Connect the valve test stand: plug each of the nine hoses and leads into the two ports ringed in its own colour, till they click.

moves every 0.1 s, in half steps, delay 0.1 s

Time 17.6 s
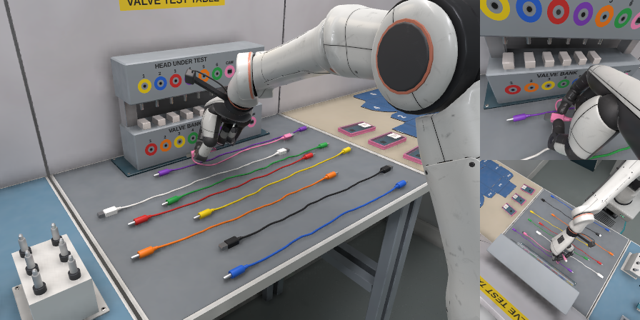C527 R476603461460592497499503600002t525549654i526580657m509564589r485561580l469559573e545517337

R602500577502558499500
R602500577504560502500
R602498577505560503500
R602498579508562504500
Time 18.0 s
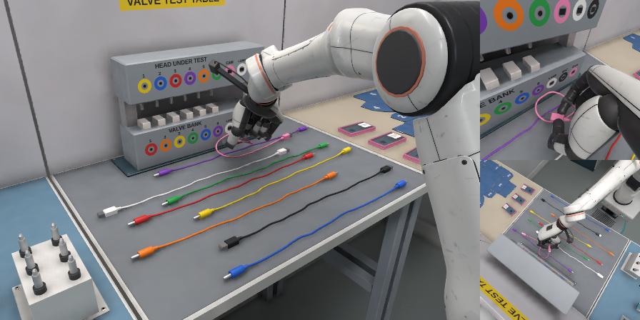C527 R498603479461591515541503591002t525549654i526580657m509564589r485561580l469559573e546519341

R596498582509562505500
R567500575510554502500
R535502564508544501500
R508502545504528499500
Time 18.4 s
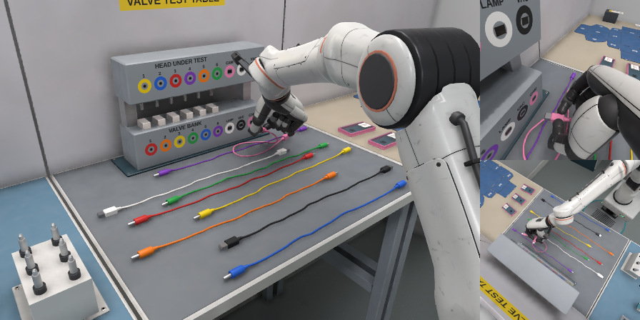C527 R515603497467588535575501567002t525549654i526580657m509564589r485561580l469559573e546526350

R499502524
R496500511
R495500504t500507497i501492496
Rt500504498i501495498l500500499
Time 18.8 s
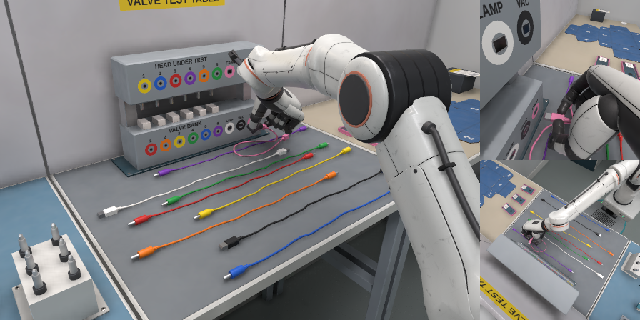C527 R515603502471588538580501560002t525549654i526580657m509564589r485561580l469559573e543533357

hold
Rm500500501l501500500
Rt500505499l501500501
R502498499r500499501
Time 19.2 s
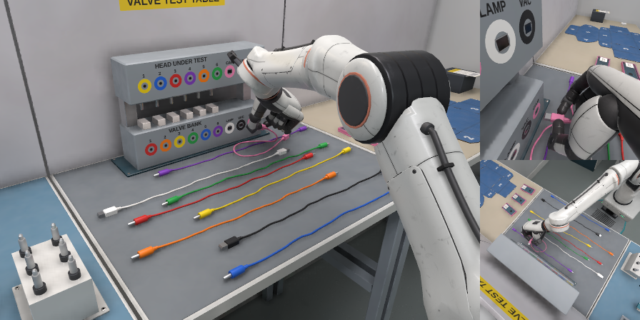C527 R515603502471588538580500560003t525548654i526580657m509564590r485561580l469559572e542533357

hold
R500498500503504500500
R498498501506508501500
R497500503507512502500
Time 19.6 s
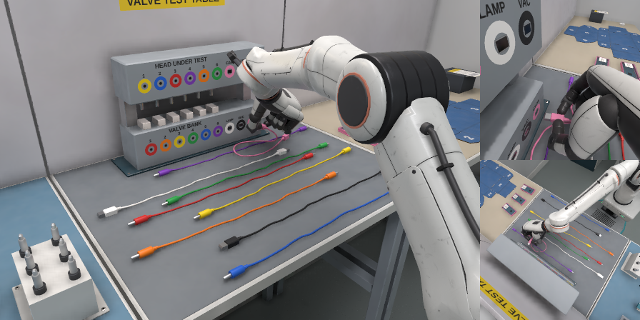C527 R515603503471587540581500559003t525549655i526580657m509564590r485561581l469559573e542533357

R498500504507514502500
R498500504506514501500
R497500503506512501500
R498500501503508500500
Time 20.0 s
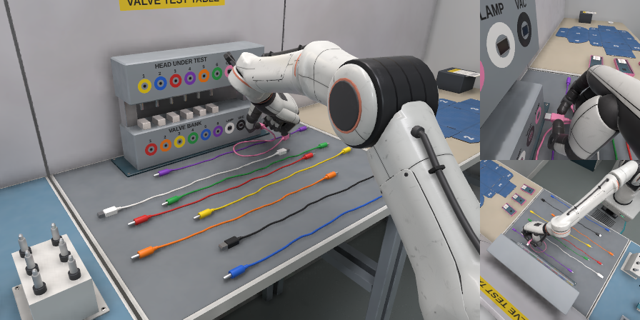C527 R515604504475585547587498550003t525549655i526580657m509564590r485561581l469559573e540535358

R500500500503504500500
hold
R500496497500500500500
hold
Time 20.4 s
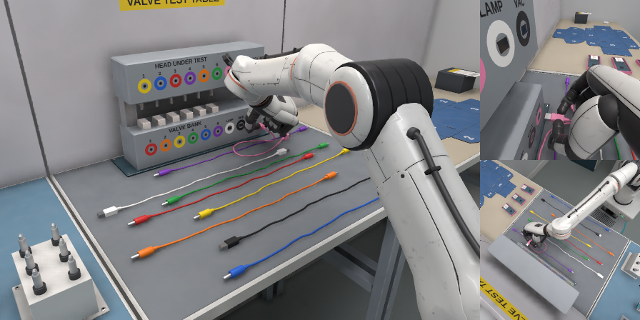C527 R515604505476584549588497548003t525548655i526580657m509564590r485561581l469559573e539536358

hold
R497500503498500504500
R494498505497500505500
R495498504t501505498
